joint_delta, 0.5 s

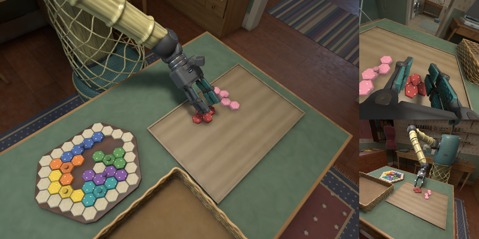R joints 113 32 37 100 22 42 118, 934 -209 80, 85 0 -53, 0 -100 0, 40. Torso joints 605. Camera 1124 -614 676, -31 43 -85, 74 67 7

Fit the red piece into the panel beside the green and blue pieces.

R479501505492481504509500
